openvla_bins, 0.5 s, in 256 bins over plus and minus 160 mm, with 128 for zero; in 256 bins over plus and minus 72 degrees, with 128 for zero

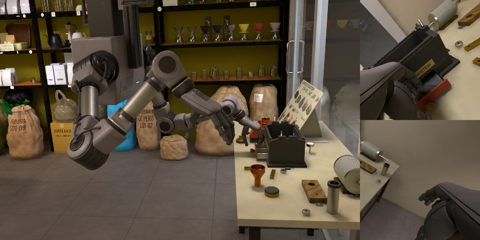R 78 46 976, 5 96 27, 96 3 -28, 96, tips 15 -12 123, 26 105 124, 5 106 125, -16 106 122, -40 102 103. L 351 114 1728, 7 96 27, -98 1 21, 40, tips 15 -19 124, 23 -75 126, 5 -75 125, -13 -75 122, -34 -75 109. Base. Camera 662, -5 -96 -27

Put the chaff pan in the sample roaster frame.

128 128 128 128 128 128 255 128 128 128 128 128 128 128 128 128 128 128 128 128 128 128 87 133 134 126 123 118 107 128 128 128 128 128 128 128 128 128 128 128 128 128 128 128 128 128 128
